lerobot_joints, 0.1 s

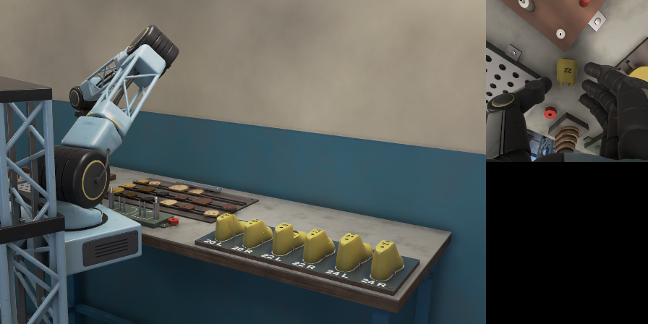R joints -25 54 57 90 -50 64 131, 425 639 59, 0 0 -100, 80 -60 0, 50, tips 0 -37 176, 30 35 178, 0 36 178, -30 35 178. Torso joints 454. Base. Camera -521 -1236 594, 65 72 -23, 75 -66 3
{"j1.pos": -25.5, "j2.pos": 54.5, "j3.pos": 56.8, "j4.pos": 89.7, "j5.pos": -49.6, "j6.pos": 63.9, "j7.pos": 131.4, "grip.pos": 33, "thumb_x.pos": 0.0, "thumb_y.pos": -37.5, "thumb_z.pos": 175.8, "index_x.pos": 30.3, "index_y.pos": 35.4, "index_z.pos": 177.9, "middle_x.pos": 0.0, "middle_y.pos": 35.6, "middle_z.pos": 178.2, "ring_x.pos": -30.3, "ring_y.pos": 35.4, "ring_z.pos": 178.0, "t1.pos": 453.8, "forward.pos": 0.0, "left.pos": 0.0, "turn_left.pos": 0.0}

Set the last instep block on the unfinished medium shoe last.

{"j1.pos": -26.2, "j2.pos": 55.0, "j3.pos": 55.0, "j4.pos": 90.0, "j5.pos": -49.8, "j6.pos": 62.2, "j7.pos": 134.4, "grip.pos": 33, "thumb_x.pos": 0.0, "thumb_y.pos": -37.1, "thumb_z.pos": 175.9, "index_x.pos": 30.3, "index_y.pos": 35.3, "index_z.pos": 177.9, "middle_x.pos": 0.0, "middle_y.pos": 35.9, "middle_z.pos": 178.2, "ring_x.pos": -30.3, "ring_y.pos": 35.3, "ring_z.pos": 177.9, "t1.pos": 453.8, "forward.pos": 0.0, "left.pos": 0.0, "turn_left.pos": 0.0}
